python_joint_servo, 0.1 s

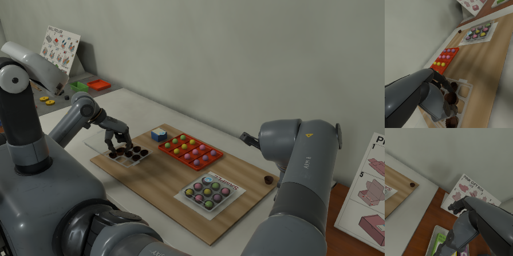R joints 55 118 -42 117 -81 61 -146, 481 -325 242, -1 0 -100, 99 -13 -1, 96, tips 17 -13 122, 29 106 123, 6 107 125, -18 107 121. L joints -7 36 23 134 60 -94 -12, 437 364 72, -1 0 -100, -88 47 1, 16, tips 17 -24 124, 26 -69 125, 6 -44 72, -13 -41 64. Torso joints 536. Camera -87 -590 750, 60 63 -49, 72 -69 -1
right.servo_j([0.957, 2.053, -0.735, 2.041, -1.421, 1.072, -2.554])
right.gripper.move(0.096)
right.move_thumb(0.017, -0.013, 0.122)
right.move_index(0.029, 0.106, 0.123)
right.move_middle(0.006, 0.107, 0.125)
right.move_ring(-0.018, 0.107, 0.121)
left.servo_j([-0.121, 0.632, 0.397, 2.333, 1.042, -1.646, -0.209])
left.gripper.move(0.016)
left.move_thumb(0.017, -0.024, 0.124)
left.move_index(0.026, -0.069, 0.125)
left.move_middle(0.006, -0.044, 0.072)
left.move_ring(-0.013, -0.041, 0.064)
torso.move(0.536)

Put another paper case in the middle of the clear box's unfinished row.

left.servo_j([-0.131, 0.627, 0.404, 2.326, 1.030, -1.636, -0.209])
left.gripper.move(0.014)
left.move_thumb(0.017, -0.025, 0.123)
left.move_index(0.026, -0.067, 0.124)
left.move_middle(0.006, -0.044, 0.073)
